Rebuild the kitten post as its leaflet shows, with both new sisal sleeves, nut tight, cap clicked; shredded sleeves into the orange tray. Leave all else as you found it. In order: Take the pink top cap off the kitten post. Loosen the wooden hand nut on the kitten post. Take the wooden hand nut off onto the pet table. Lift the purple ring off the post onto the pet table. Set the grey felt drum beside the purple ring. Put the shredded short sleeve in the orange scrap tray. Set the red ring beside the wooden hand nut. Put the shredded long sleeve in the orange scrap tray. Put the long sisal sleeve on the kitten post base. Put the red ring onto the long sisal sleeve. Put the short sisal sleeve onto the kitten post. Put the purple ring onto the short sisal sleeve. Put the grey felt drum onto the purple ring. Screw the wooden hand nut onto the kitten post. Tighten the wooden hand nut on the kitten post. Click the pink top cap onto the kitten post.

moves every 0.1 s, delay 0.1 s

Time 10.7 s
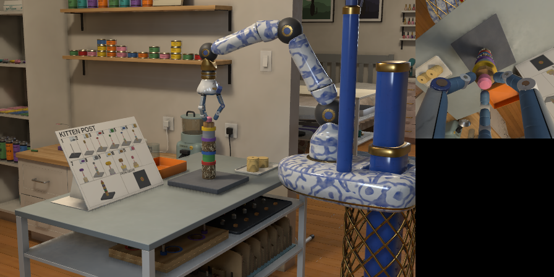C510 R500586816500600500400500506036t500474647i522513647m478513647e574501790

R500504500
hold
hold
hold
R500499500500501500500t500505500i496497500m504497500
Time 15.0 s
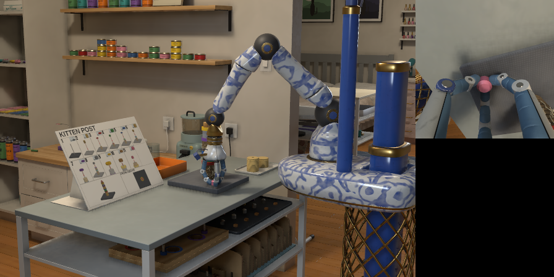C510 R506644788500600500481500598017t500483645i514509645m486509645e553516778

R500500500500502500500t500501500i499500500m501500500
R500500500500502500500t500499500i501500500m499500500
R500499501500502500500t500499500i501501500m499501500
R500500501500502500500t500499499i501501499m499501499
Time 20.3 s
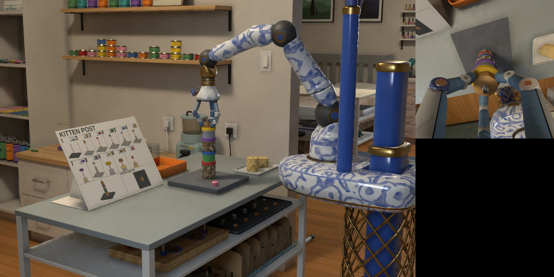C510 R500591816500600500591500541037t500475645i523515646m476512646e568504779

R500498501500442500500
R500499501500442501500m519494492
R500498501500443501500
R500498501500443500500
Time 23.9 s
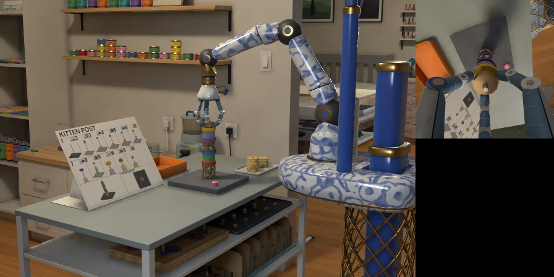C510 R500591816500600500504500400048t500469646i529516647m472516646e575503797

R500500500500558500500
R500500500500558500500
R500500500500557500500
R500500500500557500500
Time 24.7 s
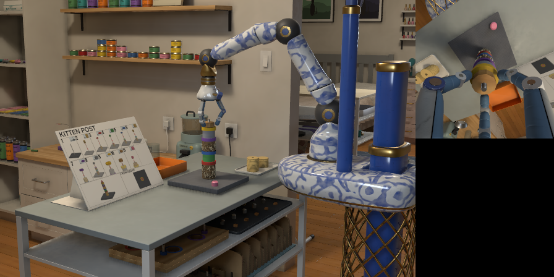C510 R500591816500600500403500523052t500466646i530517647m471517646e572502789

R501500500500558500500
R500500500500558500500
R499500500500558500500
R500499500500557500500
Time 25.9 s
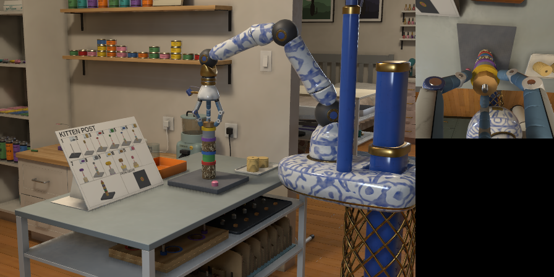C510 R500591816499600500596501528052t500466646i530517647m471517646e568504778

R500500500500533500500
R500500500500512500500
hold
R500500500
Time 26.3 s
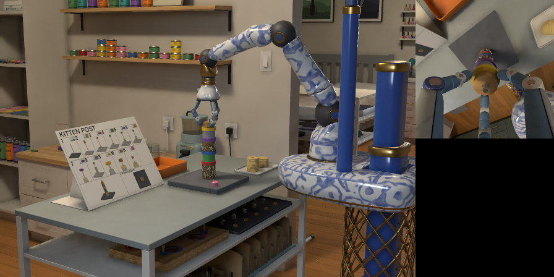C510 R500591816500600499599500488052t500466646i530517647m471517646e567504777

Rt500502500i497499500m502499500
R500500500501498500500t500508500i492496500m507496500
R500500500t500503500i498499500m502499500
R500499500500497500500t500504499i494497498m506497498
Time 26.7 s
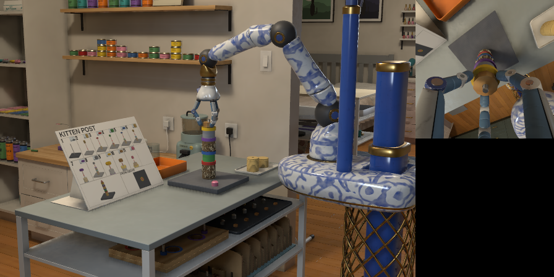C510 R500591816500600500599500489042t500471646i526515647m474515647e567504776

R500499500500493500500t500506498i490494496m510495497
R500500500500474500500t500510497i486492494m513492495
R500500500500454500500
R500499500500444500500m512495495
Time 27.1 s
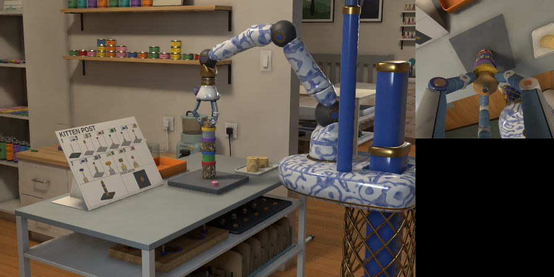C510 R500591816500600500596500527037t500474645i524514646m476512646e568504778

R500499500500443501500t500506498m513495495
R500499500499442501500
R500499501500442500500m513496495
R499499501500442500500
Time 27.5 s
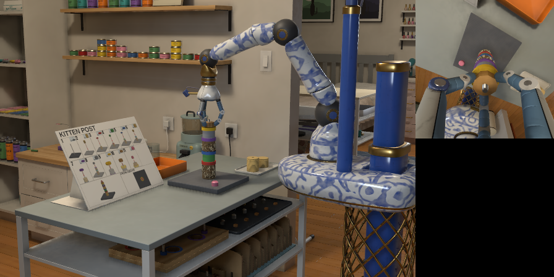C510 R500591816500600500542500591037t500474645i523514646m476512646e570503783

R499499501500442500500
R499499501500442501500
R499499500500442501500
R499499500500442500500
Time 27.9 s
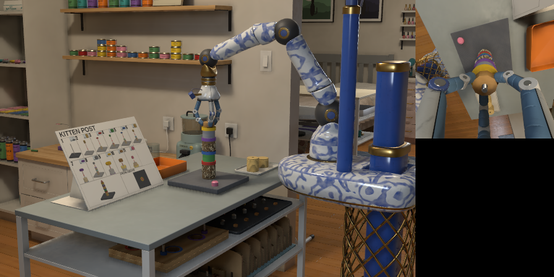C510 R500591816500600500457500590037t500474646i523513646m476512646e572502786

R499499501500442500500
R499499501500442500500i489493496m514498495
R499499500500442500500
R499499500500442500500
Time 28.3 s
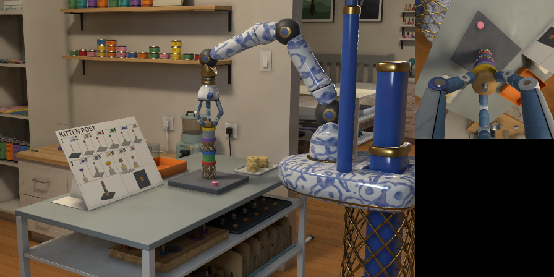C510 R500591816500600500403500525037t500473646i524512646m476512645e573502790

R499499500500442501500
R499499500500442501500
R499499500500442500500
R499499500500442500500
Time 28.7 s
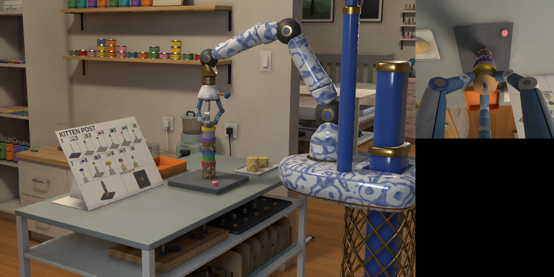C510 R500591816499600500413500451037t500473646i525512646m477513645e574502792

R499499500500443500500t500508497i487495495m511497496
R500499500500443500500
R500499500500442500500
R499499500500442500500
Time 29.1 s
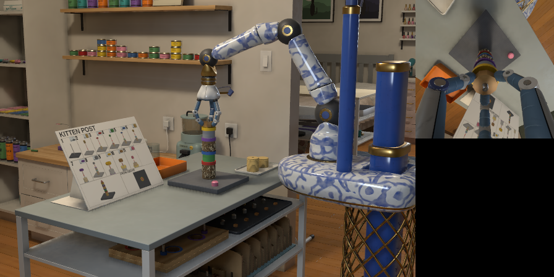C510 R500591816500600500492500400037t500474645i525513646m477513645e575502797

R499499500500442500500
R500499500500442500500
R500499500500446501500i486494494m511495496e502500504
R500499500500466501500
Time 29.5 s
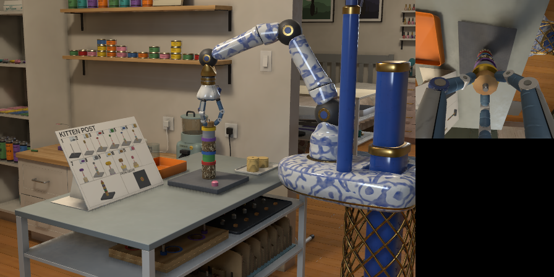C510 R500591816500600500569500428037t500475645i524514646m477514645e576503800

hold
hold
hold
R500499500500501500500t500503499i493497498m506497498
R500499500500502500500t500501500i499500500m501500500
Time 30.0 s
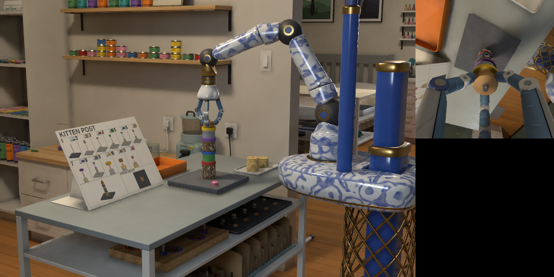C510 R500591816499600500576500435037t500474645i524514646m477513646e576503800

R500499500500503500500t500499500i501501500m499500500
R500499500500507500500t500498500i501501500m499501500
R500500500500526500500t500498500i501501500m498501500
R500500500500546500500t500497500i502501500m498501500
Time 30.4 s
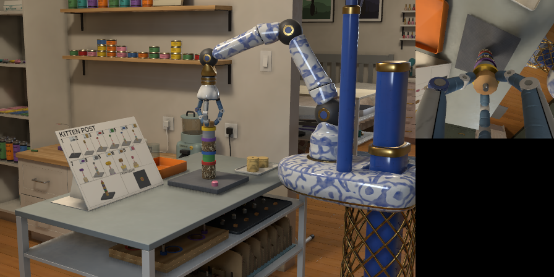C510 R500591816499600500569500427041t500473646i527515647m475514646e576503799

R500500500500555500500t500497500i502502500m497501500
R500500500500557499500
R500500500500558499500t500497500m498501500
R500500500500558500500t500497501i501500500
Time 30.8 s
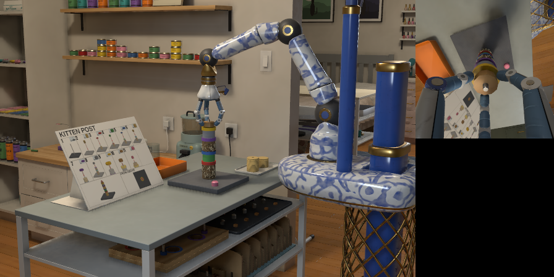C510 R500591816500600500494500400047t500469646i528517647m473515646e575502796

R500499500500558500500i501500500m499501501
R500499500500558500500
R500500500500558500500t500499500m499501500
R501500500500557500500
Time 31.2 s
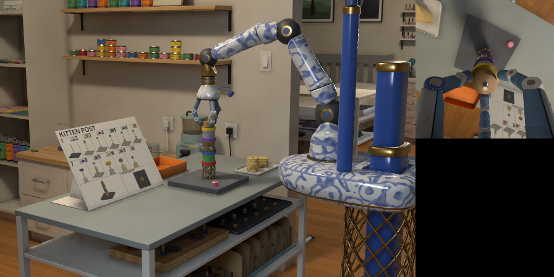C510 R500591816500600500419500441051t500467647i529517647m471517647e574502792

R500500500500557500500
R500500500500558500500
R500500500500558500500
R500500500500558500500
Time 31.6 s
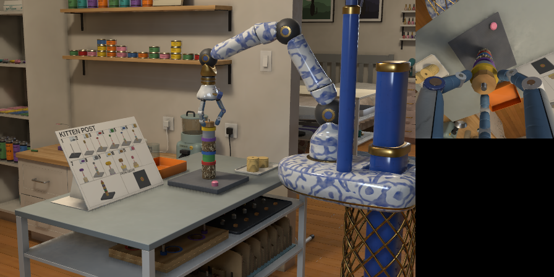C510 R500591816500600500403500524051t500466646i529517647m471517646e573502789

R500500500500558500500
R500500500500558500500
R500500500500557500500
R500500500500557500500
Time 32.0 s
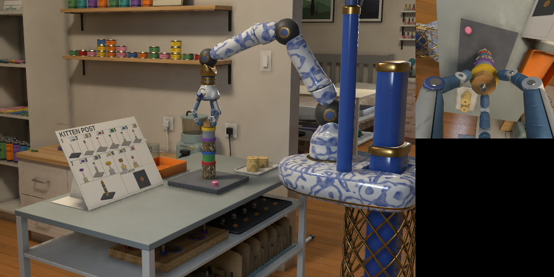C510 R500591816500600500456500590051t500466646i529517647m471517646e571502786

R500500499500558500500
R501500500500558500500
R501500500500557500500e496502489
R500500500500558500500
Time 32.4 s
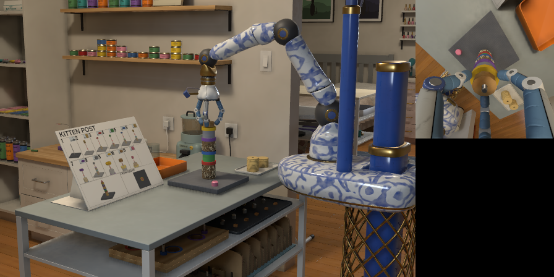C510 R500591816500600500540500592051t500466646i529517647m471517646e570503782

R500500500500558500500
R501500500500558500500
R501500500500557499500
R500500499500553499500
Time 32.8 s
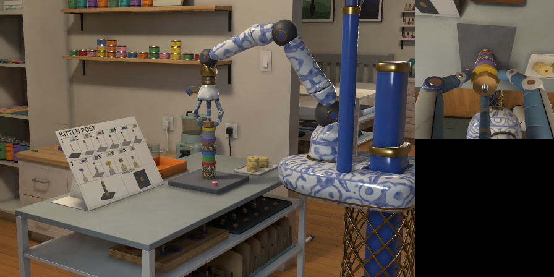C510 R500591816499600500596501528051t500466646i529517647m471517646e568504778

R499500500500533500500
R500499500500512500500
hold
hold
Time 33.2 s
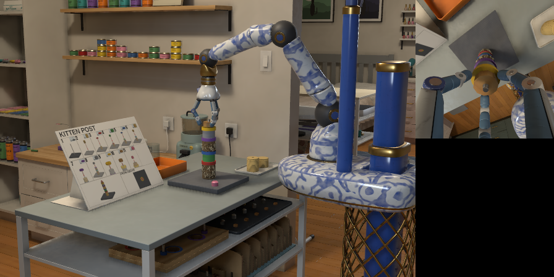C510 R500590816500600499599500488051t500466646i529517647m471517646e568504777

R500500500500499500500t500502500i497498500m502499500
R500500501500498500500t500508500i492496500m507496500
R500500501500497500500t500504500i498499499m502499500
R500500500500493500500t500504499i494497498m505497499
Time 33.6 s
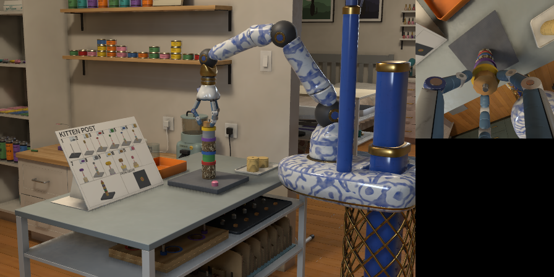C510 R500591816500600500599500489047t500468646i527515647m473516646e567504777

R500500499500474500500t500506498i490494496m509494497
R500499500500454500500t500510497i486492495m513492495
R500499500500444501500i487492495
R500499500500442501500m513495495
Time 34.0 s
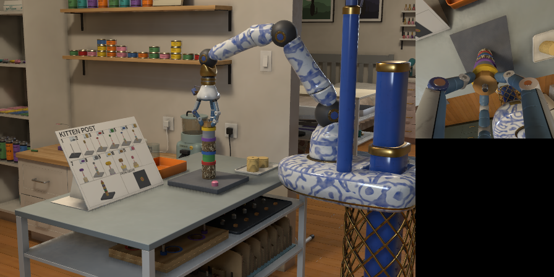C510 R500591816500600500593500537038t500474646i523514646m475512646e569503780

R500499500500442501500t500507497
R499499500500442500500
R499499500500442500500i489492495
R499499501500442500500m514496495
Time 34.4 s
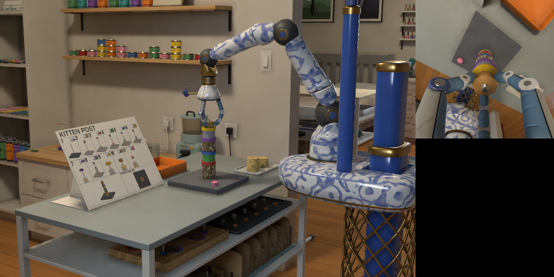C510 R500591816500600500541500591038t500474646i523514646m475512646e570503783

R500499501500442501500
R499499500500442501500
R499499500500442500500
R499499500500443500500
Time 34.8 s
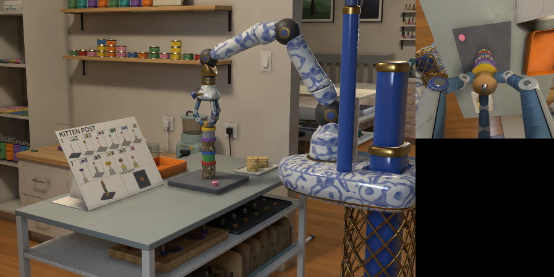C510 R500591816500600500457499590038t500473646i523513646m475512646e572502786

R499499500499443500500
R499498500499442500500
R499499500500442500500
R499499500500442501500
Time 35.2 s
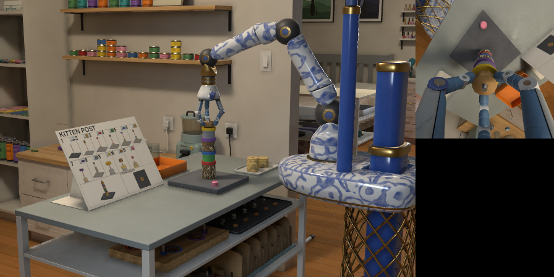C510 R500591816500600500403500525038t500473646i523513646m476512646e573502790

R499498500500442500500
R500498500500442500500
R500499500500442500500
R500498500500442500500
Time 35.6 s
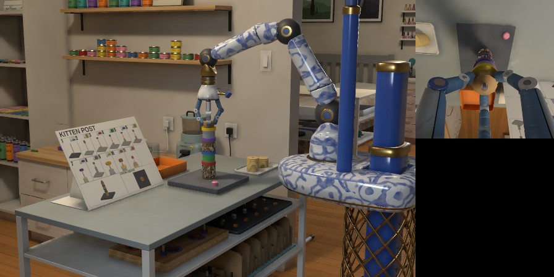C510 R500591816500600500425500434038t500473646i524512646m477512646e574502794

R499498500500442500500
R500498500500442500500i487494495m512496496
R500498500500442500500
R500499500500443500500e502500505
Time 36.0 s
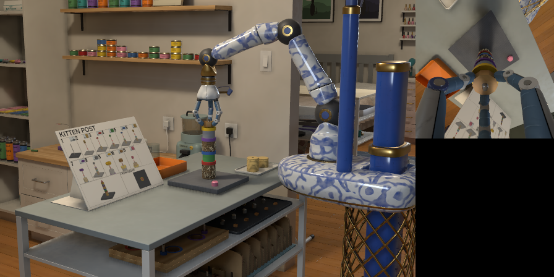C510 R500591816500600500503500400038t500473645i524513646m477513646e575503798

R500498500500442501500
R500498500500446500500
R500499501500466500500
hold
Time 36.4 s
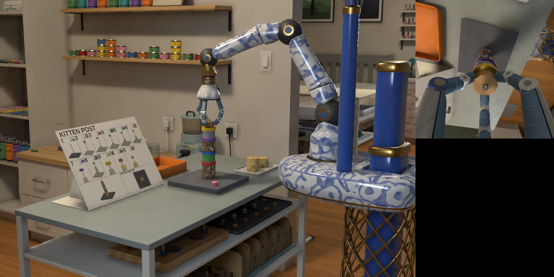C510 R500591816500600500574500432038t500474645i524514646m476513646e576503800

Ri486493494
R500499500
Rt500505498i489495496m509496496
R500499500500501500500t500502500i496498499m503499499
R500499500500502500500t500499500i501500500m499500500
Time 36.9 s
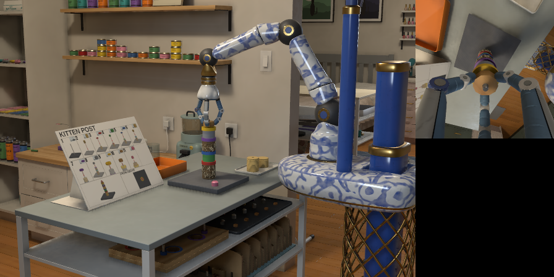C510 R500591816500600500576500435038t500474645i524514646m476514646e576503800

R500499500500503500500i501501500m499501500
R500499500500507500500t500498500i501501500m499501500
R500499500500526500500t500497500i502501500m498501500
R500500500500546500500t500497500i503502500m497501500
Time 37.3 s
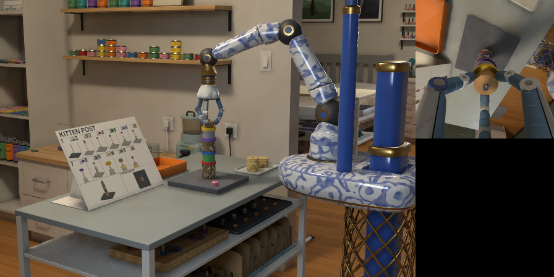C510 R500590816500600500569500427042t500472645i526515647m475515646e576503799

R500500500500555500500
R500500500500557500500t500498500m498501500
R500500500500558500500t500498501
R500500500500558500500t500497501m499501500
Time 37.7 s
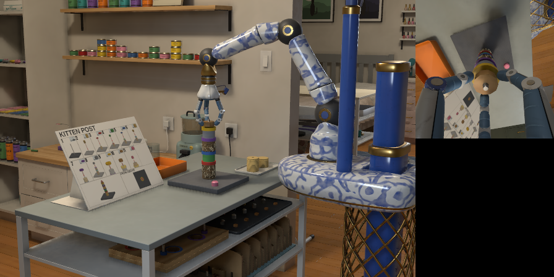C510 R500590816500600500494500400048t500469646i529517647m472516646e575502796

R500500500500558500500
R500500500499558500500
R501500500499558500500t500499500
R500499500500558500500
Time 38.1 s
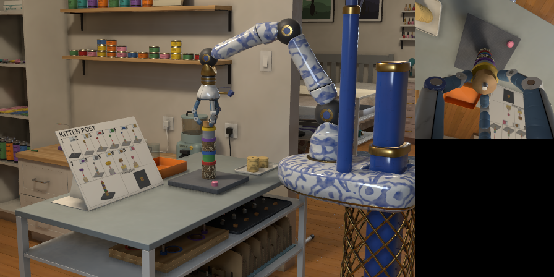C510 R500590816499600500426500432050t500467646i529517647m471517646e574502793

R500499500500558499500
R500500500500558499500
R500501500500558500500
R500500500500557500500
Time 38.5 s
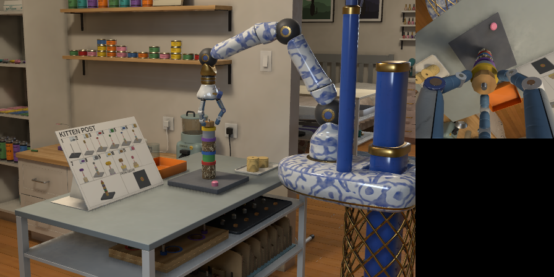C510 R500590816500600500401500513051t500466646i529517647m471517646e573502790

R500499500500557500500
R500500500500558500500
R501500500500558500500e497501489
R501500500500558500500i501500500
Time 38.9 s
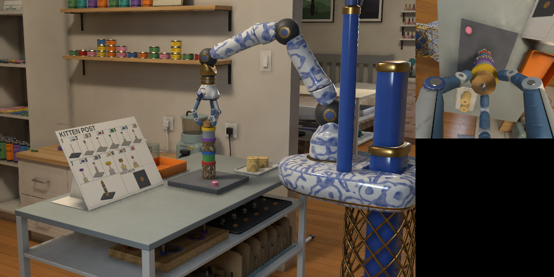C510 R500590816500600500456500590051t500466646i529517647m471517646e571502786

R500500499500558500500
R500500500500558500500
R500500500500558500500
R500500500500558499500
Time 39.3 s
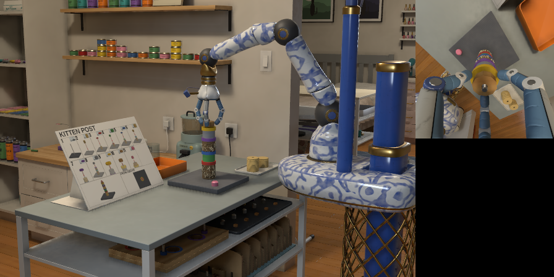C510 R500590816499600500540501592051t500466646i530517647m471517646e570503782

R500500500500557499500
R500500500500557500500
R500500500501558500500
R500500500501554499500
